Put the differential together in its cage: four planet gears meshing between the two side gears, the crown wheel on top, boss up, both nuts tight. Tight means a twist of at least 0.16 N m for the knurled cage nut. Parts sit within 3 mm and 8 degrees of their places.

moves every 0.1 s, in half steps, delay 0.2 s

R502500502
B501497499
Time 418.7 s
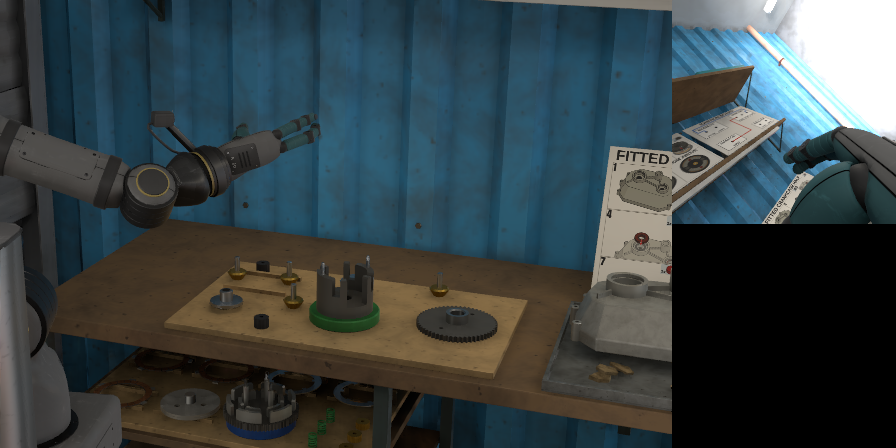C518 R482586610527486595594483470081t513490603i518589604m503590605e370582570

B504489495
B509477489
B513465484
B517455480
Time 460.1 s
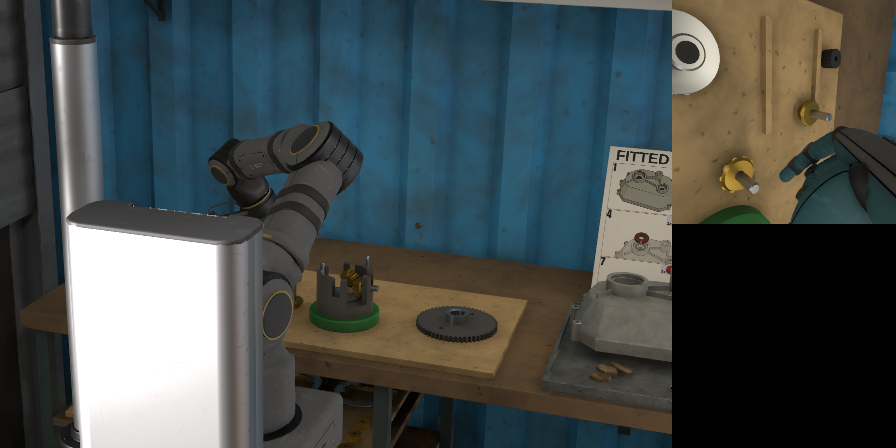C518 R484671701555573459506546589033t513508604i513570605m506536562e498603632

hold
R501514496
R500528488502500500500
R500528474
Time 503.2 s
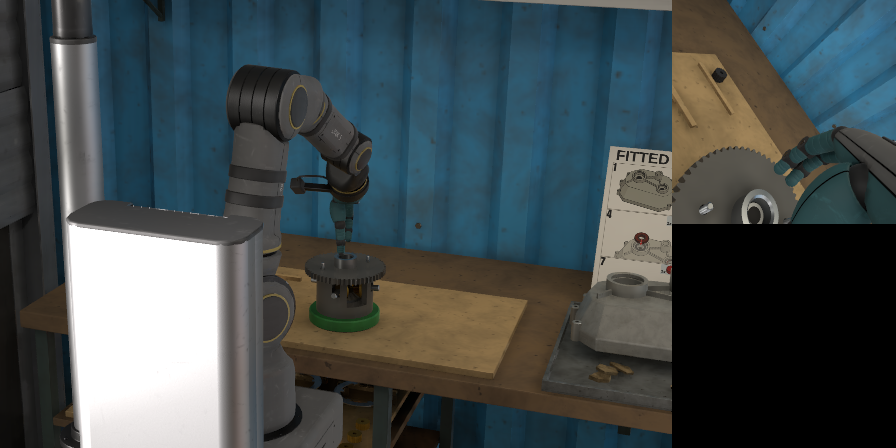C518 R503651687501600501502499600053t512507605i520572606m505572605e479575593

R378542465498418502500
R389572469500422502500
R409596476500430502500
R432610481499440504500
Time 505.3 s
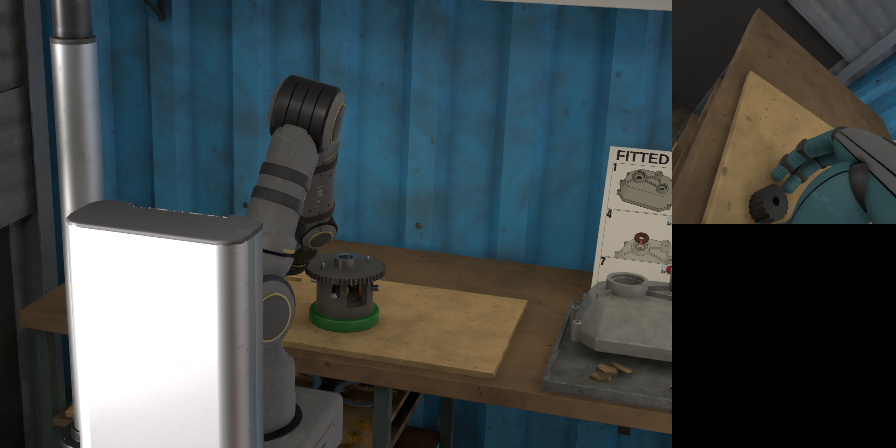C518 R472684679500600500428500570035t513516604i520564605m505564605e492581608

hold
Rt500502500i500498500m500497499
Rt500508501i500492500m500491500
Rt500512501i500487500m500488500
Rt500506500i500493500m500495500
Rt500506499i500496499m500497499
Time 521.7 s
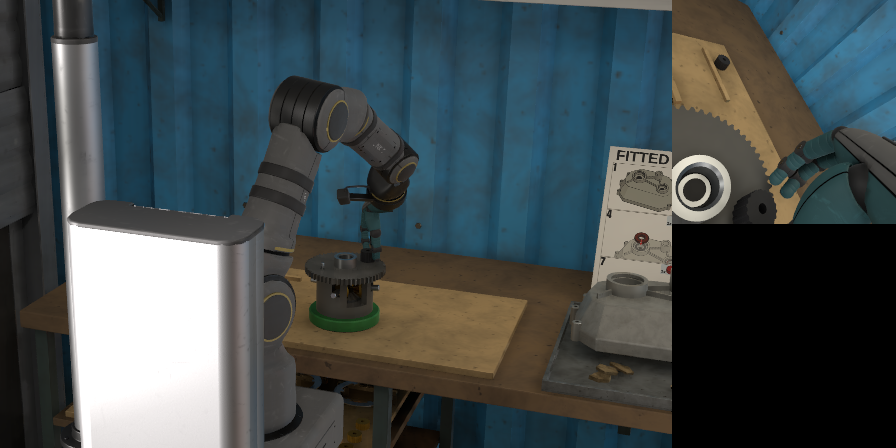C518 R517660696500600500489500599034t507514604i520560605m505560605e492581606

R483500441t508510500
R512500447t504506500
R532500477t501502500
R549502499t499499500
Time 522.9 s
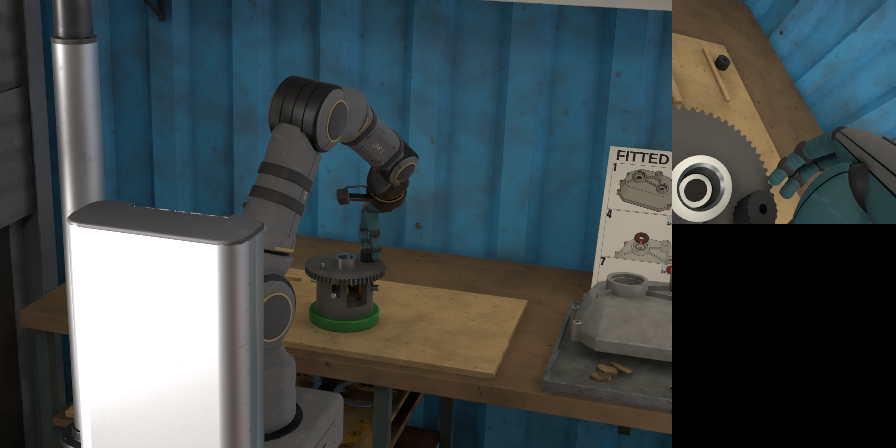C518 R517660696500600500489500599034t507513604i520560605m505560605e492581606

R483500441t508510500
R512500447t504506499
R532500477t501502500
R549502499t499499500
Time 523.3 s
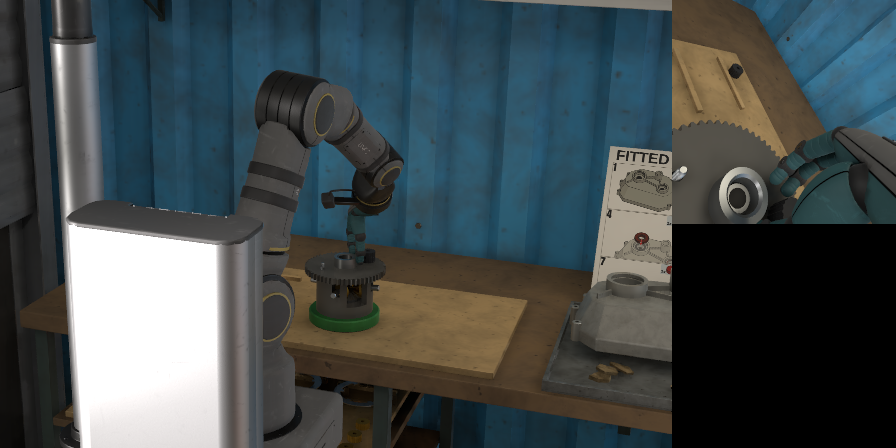C518 R512659689500600501489499599031t514519604i520560605m506564606e488578601

R558502507t498498500m499492499
R538502532m498489498
R514502557i498494500m499490499
R486500550i498493500m500498500
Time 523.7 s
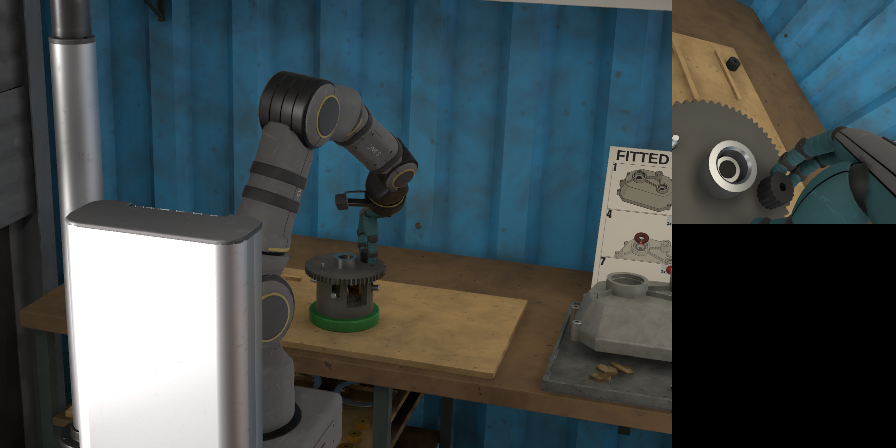C518 R519660691500600500488500599033t513518604i521566606m505561605e492579603

R473500520i500498500m500502500
R478498486m500503500
R486500474t504505500
R495500479t505505500i500501500
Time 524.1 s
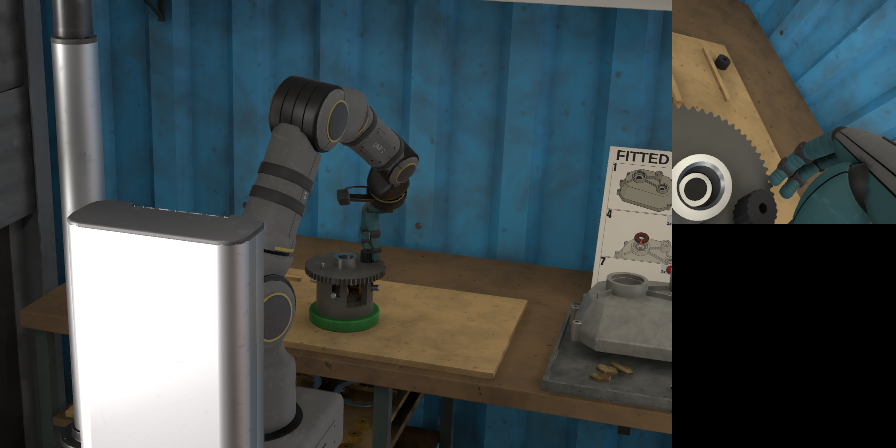C518 R517660696500600500489500599033t509514604i520560605m505560605e492581606

R500500488
Rt501501500
Rt499500500
Rt499499500
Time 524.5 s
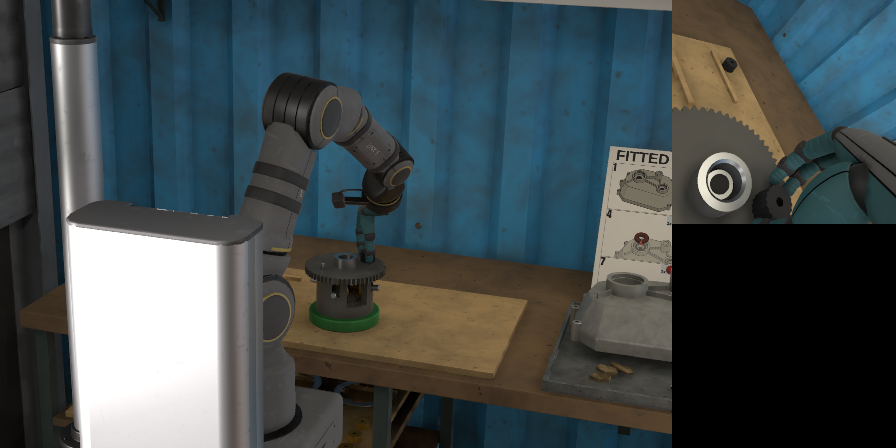C518 R516660693500600500489500599029t513519604i520561605m505560605e491580604

R499500496
R487500478
R475498462
R490498472
R516500490
R542500500m500491499
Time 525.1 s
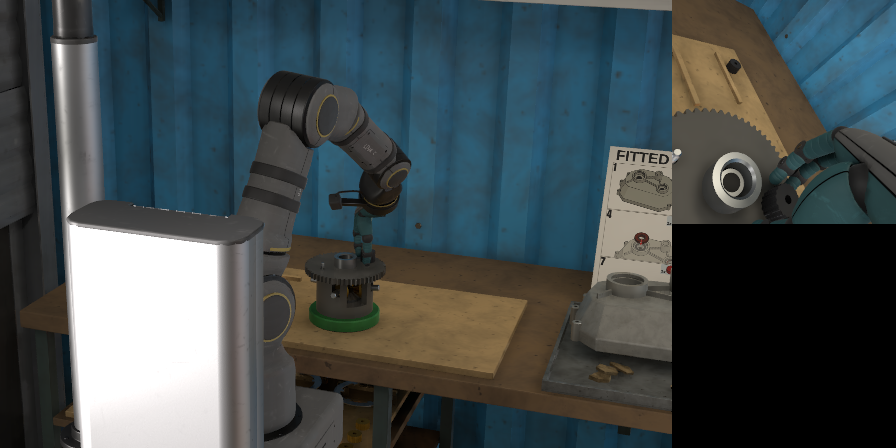C518 R514660690500600500489500599033t513518604i520561605m505567606e488578600

R552500506m500489498
R538500532m499487498
R513502559i498493499m500489497
R486500550i498492499m500498500
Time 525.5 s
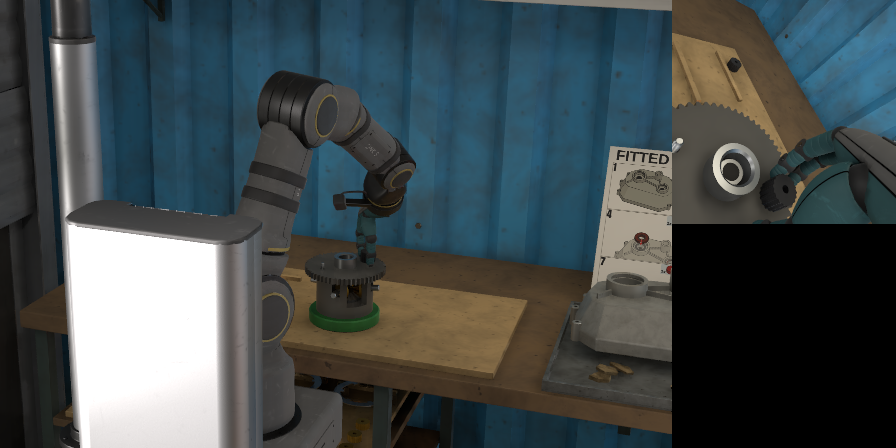C518 R519660690500600500488500599035t513518604i521567606m506562606e492579603

R468500521i500498500m500503501
R462498500m500505501
R457500493t504504500
R464500468t508506500i500501500
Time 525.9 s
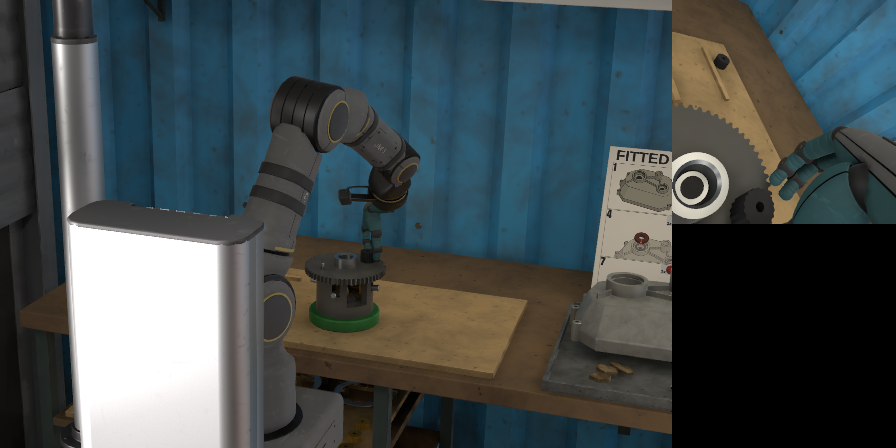C518 R518660697500600500489500599032t508514604i520559605m505558605e492581606

R483500441t509510500
R512500447
R532500477t501502500
R549502499t498499500
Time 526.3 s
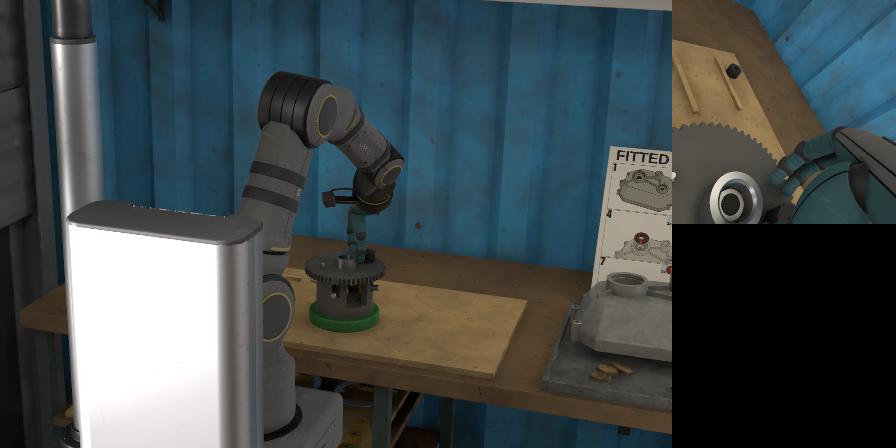C518 R512660690500600500489500599030t514519604i520560605m506562605e488578601

R556502507m499492499
R538500532m498489499
R514500557i498494499m499491498
R486500550i499493499m500498499
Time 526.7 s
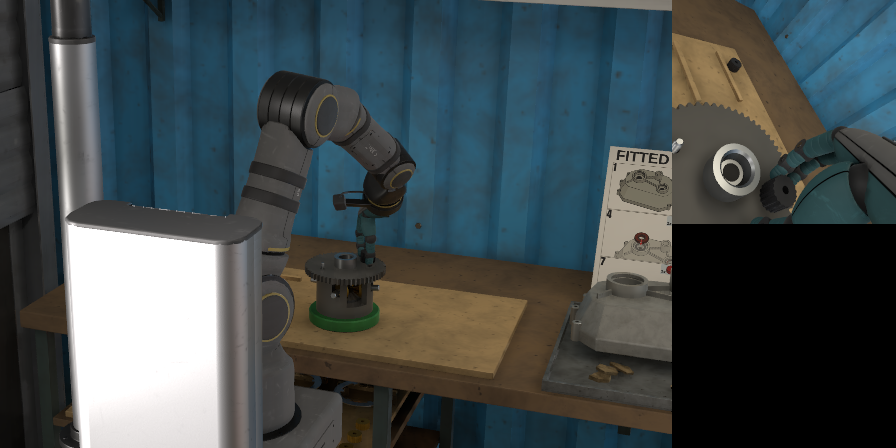C518 R519660690500600500488500599034t513519604i521567606m506563606e492580603

R468502521i500498500m500502500
R462500500t501501500
R456500495i500501500
R464500468t507505500
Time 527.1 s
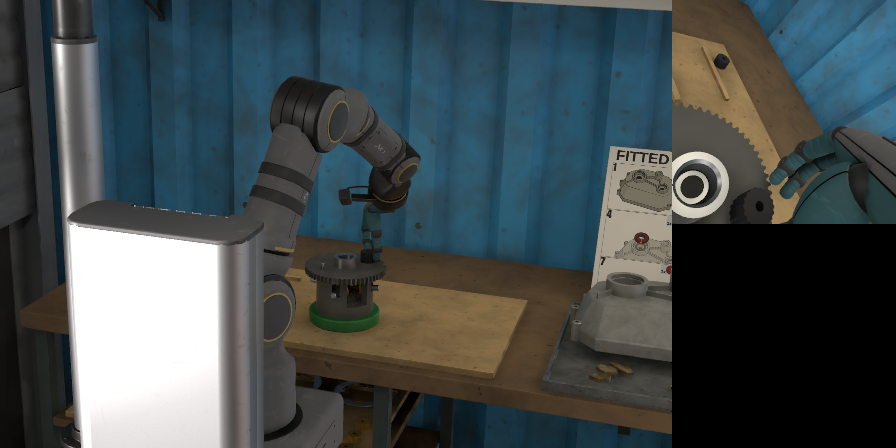C518 R518660696500600500489500599033t508515604i520560605m505559605e492581606

R483500441t508509500
R512500447t505507499
R532500477t501502500
R549502499t499499500
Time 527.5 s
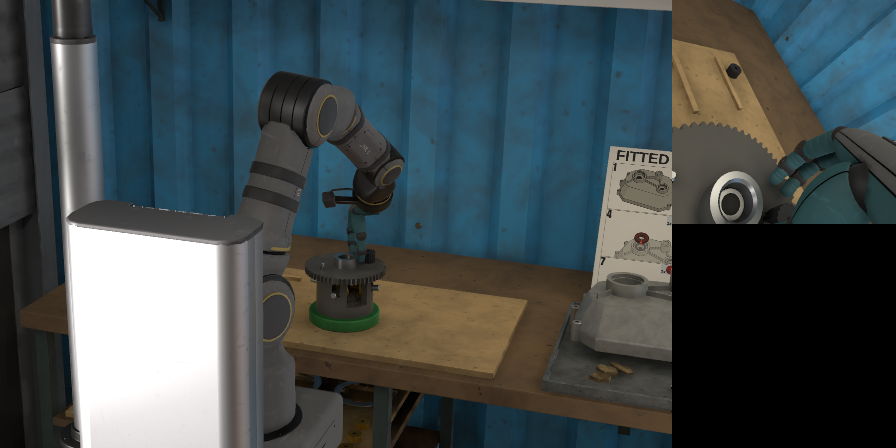C518 R512660690500600500489500599031t514518605i520561605m505562605e488578601

R556502507m499492498
R538502532m499490498
R514502557i498494500m500491498
R486500550t499500500i498493500m500498500
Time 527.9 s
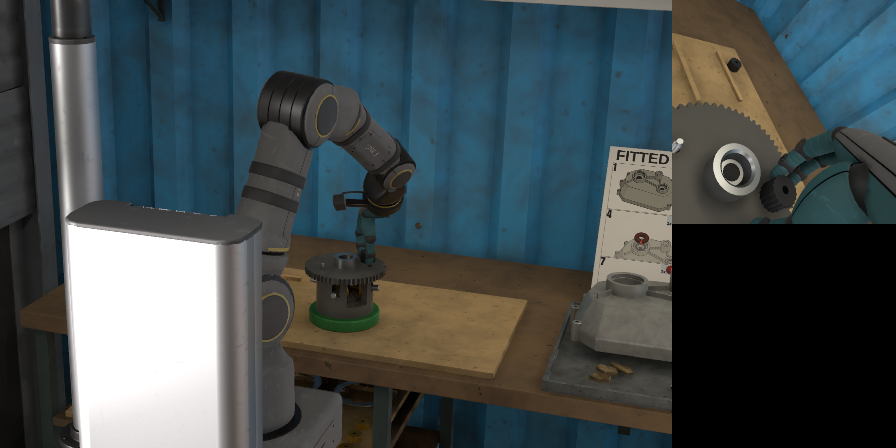C518 R519660690500600500488500599034t514518604i522567606m505563605e492580603

R468500521i500498500m500501501
R462498500m500503501
R456500495t504504500
R464500468t507506500
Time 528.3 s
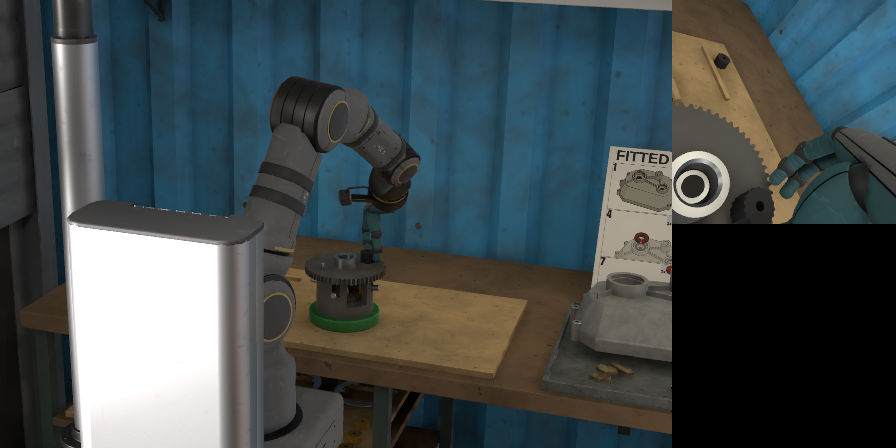C518 R518660696500600500489500599033t508514604i520560605m505559605e492581606

R483500441t508510500
R512500447
R532500477t501502500
R549502499t499499500
